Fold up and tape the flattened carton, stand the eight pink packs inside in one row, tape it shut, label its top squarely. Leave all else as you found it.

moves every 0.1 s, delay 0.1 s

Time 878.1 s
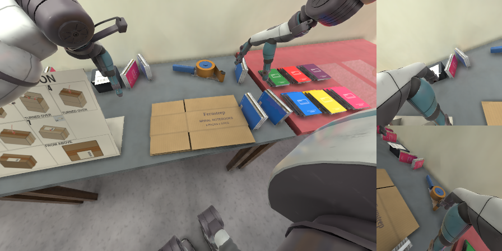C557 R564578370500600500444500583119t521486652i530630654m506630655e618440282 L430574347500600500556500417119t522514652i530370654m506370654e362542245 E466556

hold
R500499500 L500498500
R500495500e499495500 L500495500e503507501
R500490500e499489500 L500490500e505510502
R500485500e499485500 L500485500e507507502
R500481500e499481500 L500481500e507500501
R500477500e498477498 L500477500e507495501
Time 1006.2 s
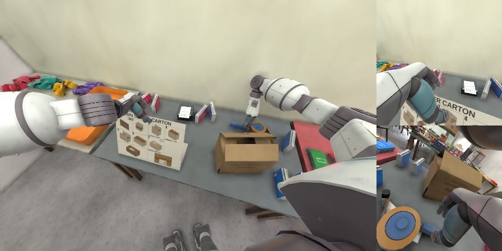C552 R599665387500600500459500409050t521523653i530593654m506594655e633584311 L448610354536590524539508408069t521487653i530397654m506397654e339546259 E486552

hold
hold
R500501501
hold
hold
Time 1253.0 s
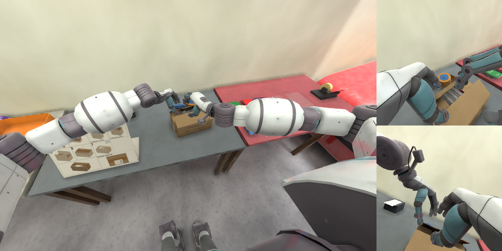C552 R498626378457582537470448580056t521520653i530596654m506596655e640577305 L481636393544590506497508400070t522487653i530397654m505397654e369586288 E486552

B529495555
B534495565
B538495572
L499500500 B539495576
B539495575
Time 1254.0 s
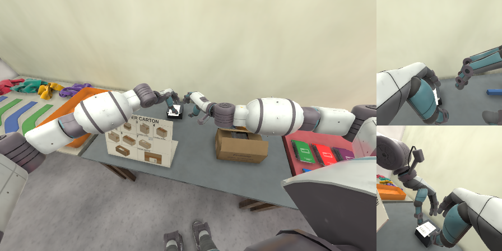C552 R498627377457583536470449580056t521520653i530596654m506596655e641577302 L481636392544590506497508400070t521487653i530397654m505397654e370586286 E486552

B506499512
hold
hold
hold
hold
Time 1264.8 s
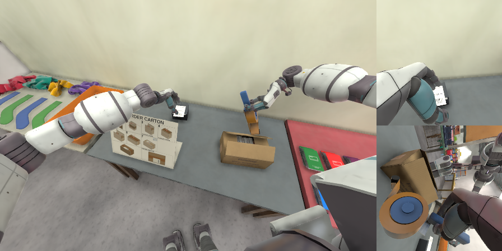C552 R588633389429565529463500407016t523540653i529577654m506575653e651553299 L481636393544590506497508400070t521487653i530397654m505397654e369586286 E486552

R500458500
R500454500t499528490
R500454499
R500455500
R499455500
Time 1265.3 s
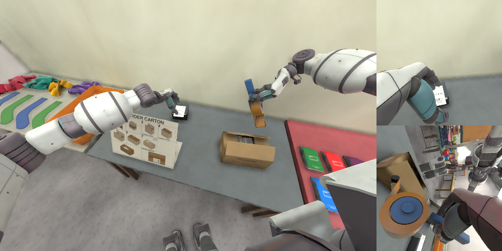C552 R588611389430565529462500407016t523540653i529577654m506575653e654548295 L481636393544590506497508400070t521487653i530397654m505397654e369586286 E486552

R500454500
R500464499
R499481499
hold
R500500501
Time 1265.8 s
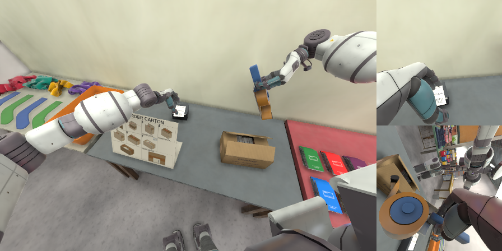C552 R588595389430565529462500407016t523540653i529577654m506575654e656545292 L481636393544590506497508400070t521487653i530397654m505397654e369586286 E486552

Re499496502
hold
Rt498527489
hold
B500500498
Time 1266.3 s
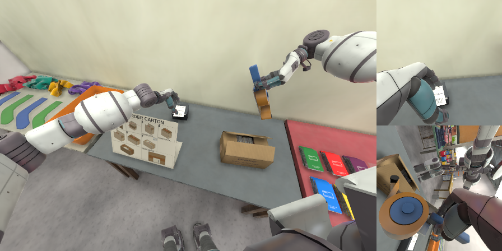C552 R588596389429565529462500407016t522540653i529577654m506575654e655544293 L481636393544590506497508400070t521487653i530397654m505397654e369586286 E486552

B500501491
B500502481
B501503470
B501504460
B501505451
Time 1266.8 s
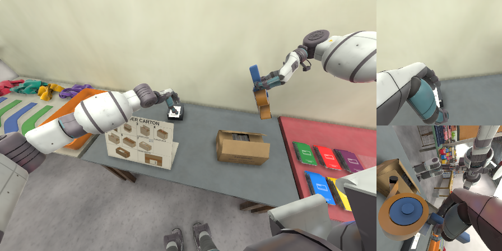C552 R588596389429565529463500407016t522540653i529576654m506575654e655544293 L481636393544590506497508400070t521487653i530397654m505397654e369586286 E486552

B501505443
B502506436
B502507430
B502507424
B502507420
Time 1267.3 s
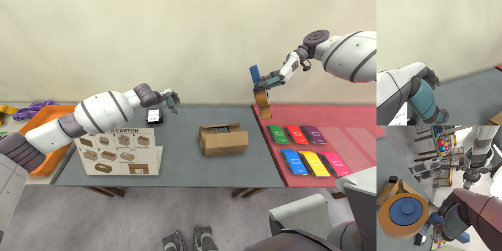C552 R588596389429565529462500407016t522540653i529576654m506576654e653544297 L481636393544590506497508400070t521487653i530397654m505397654e368586282 E486552

B502508418
B502508417
B502508417
B502508418
B502508420
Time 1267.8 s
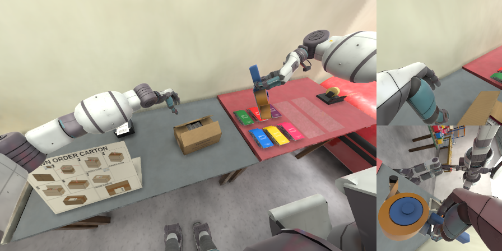C552 R588596389429565529462500407016t522540653i529576654m506576654e653544297 L481636393544590506497508400070t521487653i530397654m505397654e367586282 E486552

B502507424
B502507430
B501506437
B501505444
B501504453
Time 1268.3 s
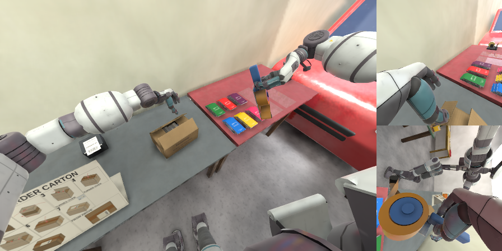C552 R588596389429565529462500407016t522540653i529576654m506576654e654544296 L481636393544590506497508400070t521487653i530397654m505397654e368586283 E486552

B501504462
B501503471
B500502481
hold
hold
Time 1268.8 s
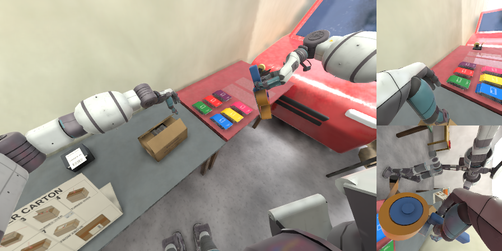C552 R588596389429565529462500407016t522540653i529576654m506576654e655544293 L481636393544590506497508400070t521487653i530397654m505397654e369586286 E486552

hold
hold
Rt498527490
hold
hold
R479503501503503502500 L491500488500497500500
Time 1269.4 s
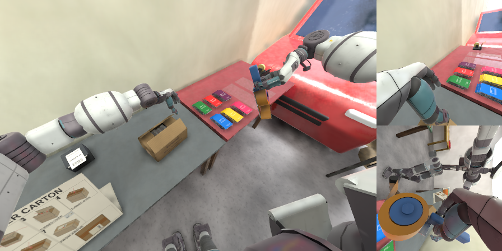C552 R588596389429565529463500407016t522540653i529576654m506576654e655544293 L481636393544590506497508400070t521487653i530397654m505397654e369586286 E486552

R457507503505505506500 L483501477500494500500
R445509503507506507500 L478503470500492500500
R445507504507507508500 L478502471500492500500
R447508504507507508500 L479501472500493500500e482503474
R449509505507507508500 L480502472500493501500e482501474
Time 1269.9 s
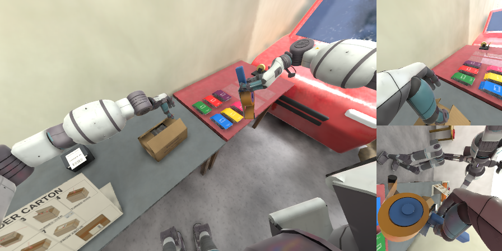C552 R568599391426555540455504411016t521540653i529576654m506576654e656546293 L473637383543590511508508401070t521487653i530397654m505397654e362590276 E486552

R449509505507507508500 L480503472500493501500e483502474
R448509504507507508500 L479503472500493500500e484503473
R446509504507506508500 L479503472499492500500e485502473
R446508504508506508500 L479501472499492500500e486500473
R446509504508507507500 L479501472500493501500e486499473
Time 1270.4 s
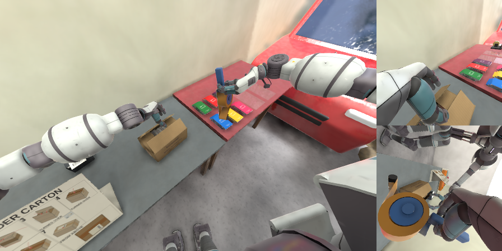C552 R541603395425539554444507417016t521540653i529576654m506576654e652550297 L462638368541590517522508403070t521487653i530397654m505397654e353591261 E486552

R447511504507507507500 L479503472500493501500e486499473
R447510504507507508500 L480503472500493501500
R447508505507507508500e482522519 L480501472500493500500
R446510504507507508500e479526519 L480502472499492500500
R449509504507506507500e478530517 L480502474499493500500
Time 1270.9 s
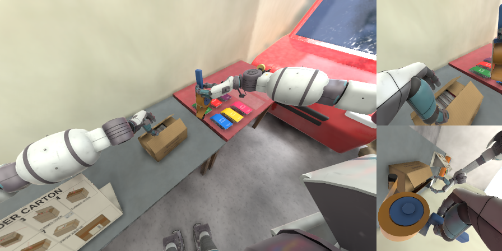C552 R513608398428521566434508426016t521540653i529576654m506576654e645559306 L451639354538590522534509407070t521487653i530397654m505397654e346590246 E486552

R468506502505504505500e486522510 L488501484500496501500
R488502500 L496502493
L501500500
L501498501500500500500
L501500500
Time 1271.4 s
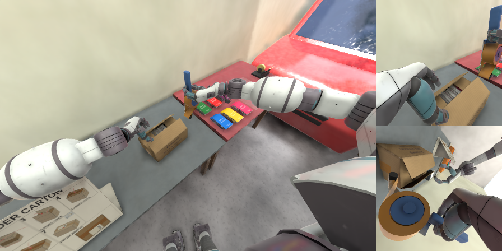C552 R499610399431511572429507430016t521540653i529576654m506576654e639568311 L445639347536590525541509409070t521487653i530397654m505397654e343589239 E486552

R499500500
R498499500
R498499500t498526491m500491496
hold
hold
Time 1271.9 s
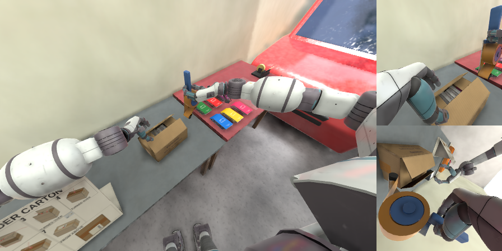C552 R499610399431511572429507430016t521540653i529576654m506576654e639568311 L445639347536590525541509409070t521487653i530397654m505397654e343589240 E486552

hold
R500499500
hold
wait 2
Rt498525491i501483494m501492497
hold
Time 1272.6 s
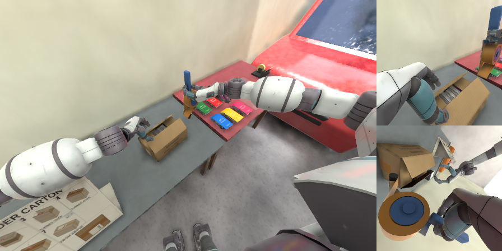C552 R499610399431511572429507430016t521540653i529576654m505576654e639568311 L445639347536590525541509409070t521487653i530397654m505397654e343589240 E486552

hold
hold
Rt498524491i499484494
R502499499
hold
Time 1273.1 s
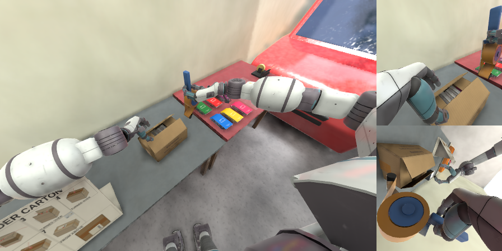C552 R499610399431511572429507430016t521540653i531576654m506576654e639568311 L445639347536590525541509409070t521487653i530397654m505397654e343589240 E486552

hold
hold
R495513498501498502500 L499511501
R490527496501495505500 L498523502
R487536495501494506500 L498531502499500500500
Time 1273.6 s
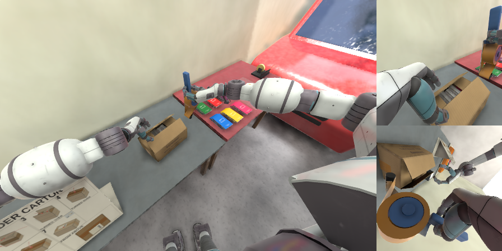C552 R498614399429509570430506429016t521540653i531576654m506577654e638570311 L445642348536590525541509409070t521487653i530397654m505397654e343590240 E486552

R487532496501494506500 L499528503e504509498
R488530495501495505500 L498526502e504507498
R489529494500496505500 L499526500m501500500e504509498
R491523493499498504500 L500525499
R492517494497499504500 L500522499t499500501
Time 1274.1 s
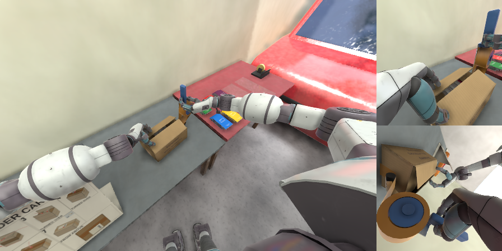C552 R491630396422501563437499422016t521540653i531576654m506576654e630585313 L444656349536590524541509409070t523487653i530397654m506397654e345595239 E486552

R496507497491500508500 L500516500m499499501
R497503498484500514500 Lt498501501
R498500498481500518500t501524492i499486495m500490495e490521495 Lm498497502
R498500499480500519500 Lt498503500
R497499499480500519500t507525492i499490496m500487494 Lm498497502
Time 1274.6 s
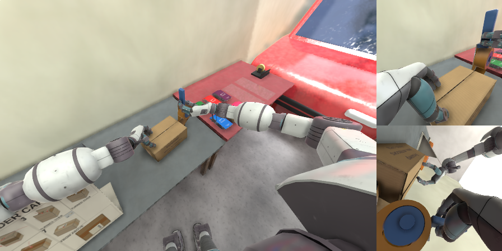C552 R489633394422499562441468426017t514539652i530572653m506580655e625595312 L444659349536590524540508409067t522485654i530397654m507399654e346597238 E486552

R497499499481500518500 Lt498504500m498496502
R497498499488500512500t514526492i500494498m500485494
Rt518527492i500496499 Lm498495501
Lt498505500
Rt521528492i499498499 Lm498494501
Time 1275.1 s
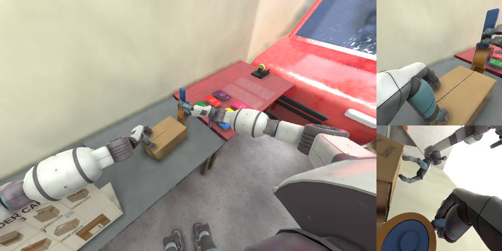C552 R489633394422497563449443435017t509537652i530568652m507581655e621603309 L444659349536590524540508409067t522485654i530397654m506398654e346597238 E486552

R497498499 Lt498506499
R495492497499500501500t523529492
R494486494500500500500 Lm499494501
R492482492502500498500t524529491m498485494 Lt498506500
R491483491504500497500t525530491 Lt498506500m499493501
R490484490505499496500 Lt498507500
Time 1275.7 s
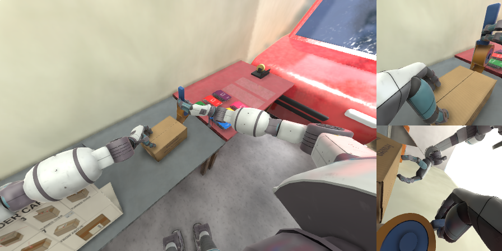C552 R487629392423498564447447434017t509537652i529568652m508581655e623601309 L444659349536590524540508409068t522486653i530397654m505398654e346597238 E486552

R489485489505499495500
R488487488506499494500 Lm499494501
R487491487507499493500
R486493486508499493500 Lt498507501
R486493485508499493500e503490505
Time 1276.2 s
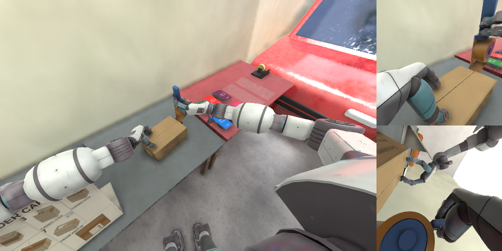C552 R483624387423499563441463428017t510537652i529569652m506581655e627596309 L444659349536590524540508409069t522486653i530397654m505396654e346597238 E486552

R486494485508499493500e503490505
R486494485507499493500e502490505 Lt498508500
R486493485508499492500e502489505
R486493485510499491500e501487506 Lt497508500m500496502
R485495484510499490500t524530490i500497499m500484493e501485508 Lt497508500
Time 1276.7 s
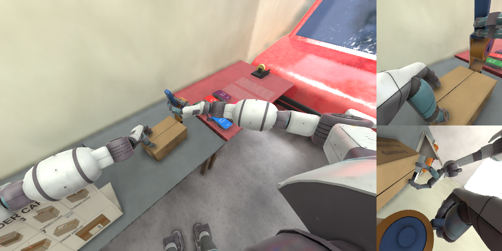C552 R477621380422500563437486423017t511537652i529569652m506581655e628590311 L444659349536590524540508409070t522487654i530397654m505396654e346597238 E486552

R485495484511500490500e500483510
R485496486511501489500 Lm500496501
R486495487511501489500 Lt497508499m499497501
R486494488510501490500
R486495487509501491500
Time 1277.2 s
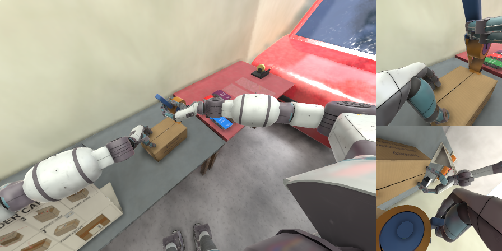C552 R470619374424501565436517425017t515537653i530571652m507579654e628580317 L444659349536590524541508409071t522487654i530397654m506396655e346597238 E486552

R485496485505501494500 Lt496507499
R484498484502500497500i499493498m499486494
R484501484500500499500 L500507499m500498500
R484501485 Lt496506499m500499500
R484501485m501488495 Lt496506500
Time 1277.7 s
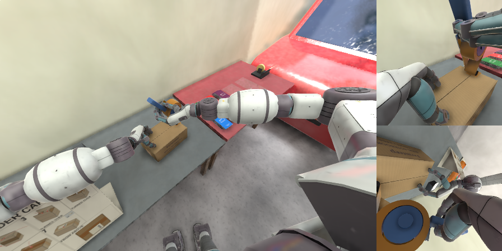C552 R462617366425502566438532428017t518538653i529573653m505578654e625573324 L444659349536590524541509409072t522488653i530397654m506395655e346597239 E486552

R485501485499500500500
R490501490 Lt496505500m500500501
hold
Lt495505500m499501500
hold
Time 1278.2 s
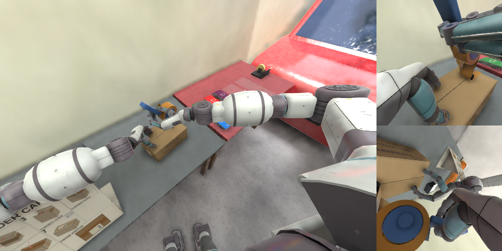C552 R457617360425503566438533429017t518538653i529573653m506578654e621573327 L444659349536590524541508409072t522488653i530397654m506395655e346597238 E486552

L499504498t495504500m499501500
R500501501 L489491489501502499500
L478477482502505498500m500502500
L472474486506512496500t499500500
L473484493509519493500t503496500e478460465
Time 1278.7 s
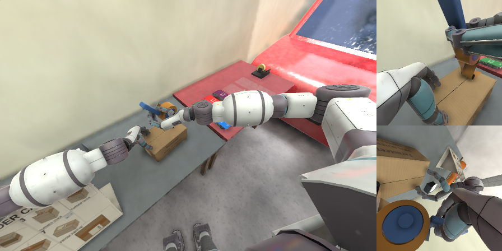C552 R457617360425503566438533428017t518538653i529573653m506578654e621573326 L440655345538590524538509408075t518492653i530397654m505396655e342592232 E486552

L474494498510523492500e482462471
L476496500510523491500
L481497502508518492500
L488498504506513494500t501499500
L492499505505511496500
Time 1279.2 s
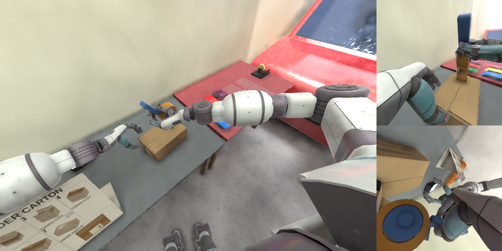C552 R457617360425503566438533428017t519538653i529573653m506578654e621573326 L429650344556580521506521402071t520488653i530397654m506397655e334575220 E486552

L494499506505510496500
L495500508505510496500
L498502514505512495500
L501502520506514495500e505485541
L504503525507516495500e509493545
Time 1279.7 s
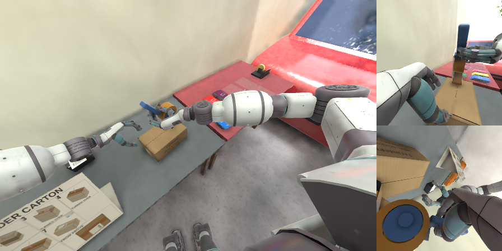C552 R457617360425503566438533428017t519538653i529573653m506578654e621573327 L427649348565574516488531406070t521488653i530397654m506397655e333565231 E486552

L510505532508520494500e516502556
L514506538509521493500e524509564
L515509537507519493500e528515560
L514512531506514495500e527518547
L512518519503507498500
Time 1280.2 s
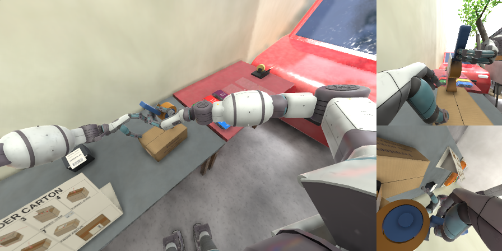C552 R457617360425503566438533428017t519538653i529573653m506578654e621573326 L432651363576565502463547420070t521488653i530397654m506397655e342566259 E486552

R498503497 L509517510501502499500
R489506488501500500500 L504510504
R480508479502500498500
R475509475502500498500 Lt496502500
R474508475502500498500 L501504500t495503500
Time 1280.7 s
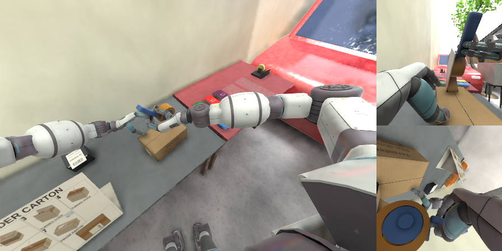C552 R452619356425503566439536429017t518538653i529573653m506579654e617574329 L435656369578563498458550424068t525485653i530397654m506397655e348572268 E486552

R474507474501500498500
R475505474500500499500i500493498m500486494 Lt493504500
R475504475500500500500
R475504474499499500500 Lt492505500
R474503475 Lt492505500
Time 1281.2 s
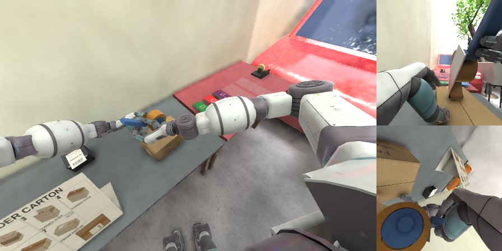C552 R439621342425503566441542431017t517538653i530572653m506579654e603576337 L435656369578563498458549424068t525485653i530397654m506397655e348571268 E486552

R474502475 Lt491506500
R474502474498500502500 Lt491506499
R475501474 Lt490506499
R475502475497500502500
R476502477 Lt490507499
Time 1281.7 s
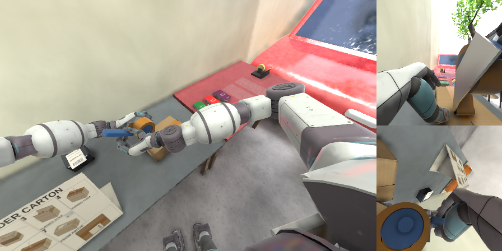C552 R426622329425503566441543431017t517538653i530572653m506579654e587582341 L436656369578563498458549423068t524485653i530397654m506397655e348571268 E486552

R480502481 Lt490507499
R486501487500500501500 L502501502t489507499
R493501494505500495500 L508491506501500500500
R498500499510500490500 L518484511499501500500
R498500501512500488500 L535489517494502499500t493503499
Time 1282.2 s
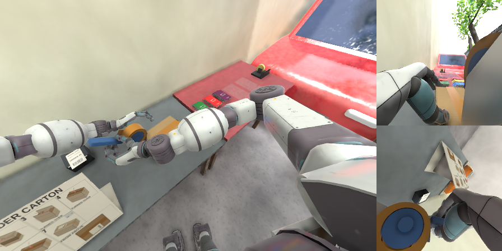C552 R418622319425503566443547433017t517538653i530572653m506579654e574584344 L437654369578563498458549423073t519490653i530397654m506397655e348570269 E486552

R498502500512500487500 L547502518490504498500t505497501
R499502499512500487500i499490497 L549509518490504498500t508495501
R499500500512500488500 L540509516492503499500
R499500499511500489500e468469508 L523512509t504497500
R498500498511501489500i500488496m501491495 L509513504499500500500e511506510
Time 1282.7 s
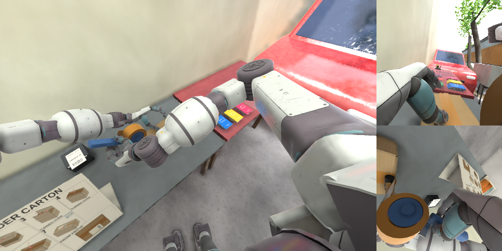C552 R417623319426504567457574448016t525539653i529575654m505576654e558565351 L458654377579560484455539420071t520488653i530397654m506397655e360570284 E486552

R496500497510501490500 L501512502
R493499495508500492500t508527490i500486495 L501509502
R491501491
R489502488t504525491i499483495 L502506500500500500500t496502500
R487503487 Lt494504500
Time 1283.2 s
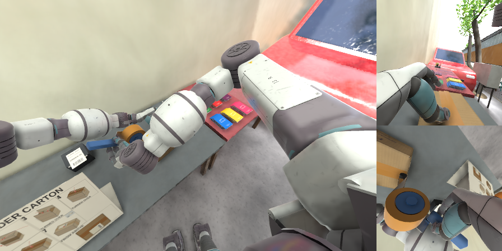C552 R415623317427505568470587461015t530541653i530578655m506574653e542554354 L460658379579559483454537419067t526484653i530397654m506397655e365572289 E486552

R488504488498500502500t503525491m500493497 Lt493504500
R489507490497500503500t498523491i500480493 Lt492504500
R494508493496499504500t488519493i502479493m500501501 Lt491504500
R499509497495498505500t486519493i502477492m500500501 Lt490505500
R503510499493498506500t486519493 L502505499t489505500
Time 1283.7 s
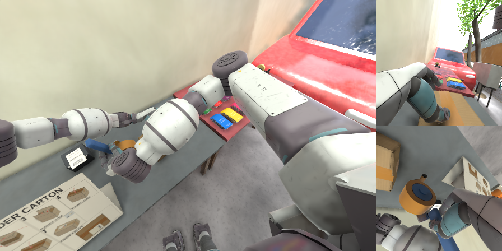C552 R409626311426505567467584457010t539545652i527582656m506569650e537561352 L460658379579559482454537419068t526485653i530397654m506397655e365572289 E486552

R504510501492498507500t486519493 Lt488505499
R504509501493498506500t487520493m501496499 Lt488505499
Rt487520492i500479493m501496498 Lt487505499
R501501502500499501500t486520492 Lt487506499
Lt486506499
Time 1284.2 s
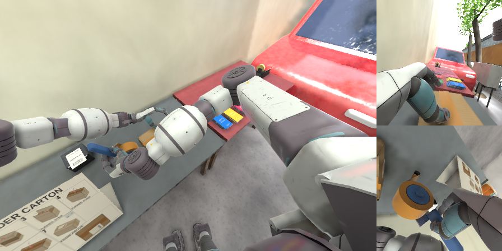C552 R410630310424505565460574447013t534543652i529581655m506571652e547571350 L460657379579559482454536419069t525486653i530397654m506397655e364571289 E486552

Rt485521492 Lt486506499
hold
Rt485521492m500494498 Lt485507499
hold
R499500502t485521492 Lt484507498
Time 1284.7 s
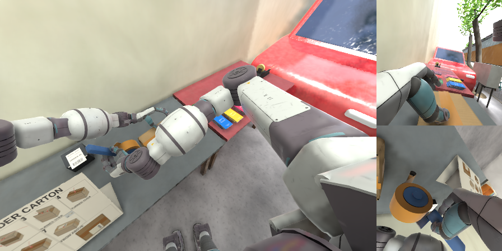C552 R410630311424505564460574447014t530542653i528580655m506573652e548572351 L460657379579559482454536419069t524486654i530397654m506397655e364571289 E486552

hold
Rt484521491i501481494m501493497 Lt484507498
hold
Lt484507498
Lt483508498
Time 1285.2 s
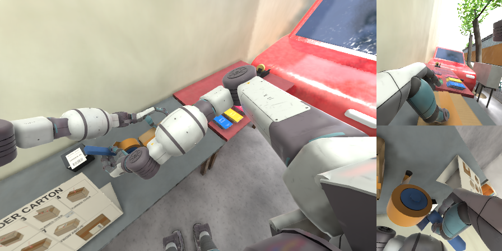C552 R410631311424505564460574447015t528541653i529579655m506573652e548572351 L461657379579559482454536419069t523486653i530397654m506397655e364571289 E486552

Ri500484495m501491496
hold
hold
Lt483508497
R500499501501500499500
